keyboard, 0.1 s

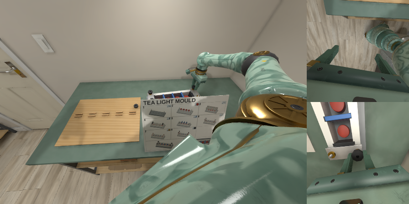R 308 500 592, 0 100 0, -28 0 96, 31. L -417 270 -8, 0 100 0, 99 0 -13, 110. Base. Head -37 49. Camera 1467, 0 75 66, 100 0 0

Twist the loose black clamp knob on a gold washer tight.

R> a1 w1 e11 x10
